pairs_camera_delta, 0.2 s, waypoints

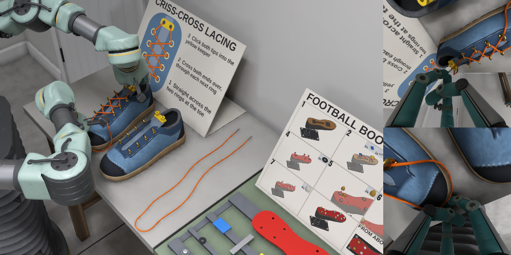R -309 56 1346, 11 53 84, -40 80 -45, 11, tips 0 24 111, 7 4 146, -8 4 147. L -162 -133 1334, 0 22 97, -63 75 -17, 11, tips 0 -29 102, 4 -3 145, -5 -2 145. Base. Camera 1000, 0 -72 -70

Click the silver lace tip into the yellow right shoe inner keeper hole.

R: position x=+0 y=+0 z=+0 grip=-2 thumb thumb_x=+0 thumb_y=-1 thumb_z=+2 index index_x=-1 index_y=-3 index_z=+0 middle middle_x=+1 middle_y=+0 middle_z=-1 | L: position x=+5 y=-18 z=-8 rotation rx=-2.5 ry=+4.2 rz=+0.0 grip=+7 thumb thumb_x=+0 thumb_y=+0 thumb_z=+0 index index_x=-13 index_y=+5 index_z=-8 middle middle_x=+18 middle_y=+0 middle_z=-10 | base forward=+0 left=+0 turn_left=+0.0
